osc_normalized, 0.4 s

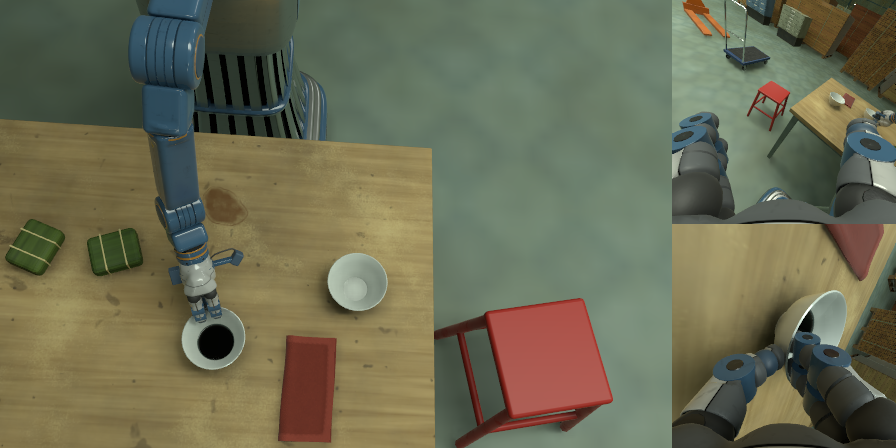R 44 -763 62, 19 -60 -78, 24 -74 63, 0, tips 0 -10 115, 15 11 120, -15 12 120. L 376 60 322, 49 -81 -33, -71 -59 39, 115, tips 0 72 116, 15 -71 117, -15 -71 117. Camera 230 -1072 1325, 4 37 -93, 100 4 6

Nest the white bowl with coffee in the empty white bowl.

[0.147, 0.072, 0.243, 0.000, 0.000, 0.000, 1.00, 0.000, -0.004, 0.008, 0.000, 0.000, 0.000, 0.000, 0.000, 0.000, 0.000, 0.000, 0.000, 0.000, 0.000, 0.000, -1.00, 0.000, 0.000, 0.000, 0.000, 0.000, 0.000, 0.000, 0.000, 0.000]
